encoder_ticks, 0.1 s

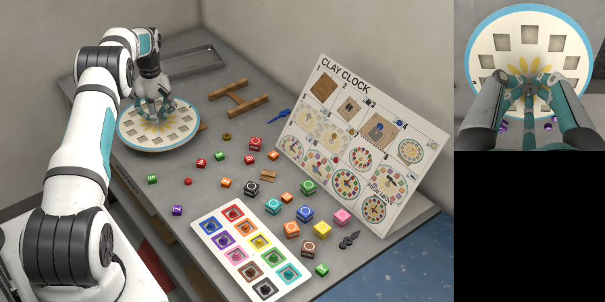R joints -53 71 47 0 61 -74, 493 579 851, 0 0 -100, -60 80 0, 28, tips 0 -22 145, 20 -6 146, 13 17 145, -13 17 145, -19 -6 146. Torso joints 718. Base. Camera 2 -549 1838, 40 61 -69, 82 -57 -3
1443,2856,2588,2049,2748,1210,28,0,-22,145,20,-6,146,13,17,145,-13,17,145,-19,-6,146,718,0,0,2048

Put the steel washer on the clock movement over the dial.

1444,2865,2583,2049,2743,1210,13,0,-19,144,11,-3,142,9,12,142,-9,11,142,-11,-2,141,718,0,0,2048
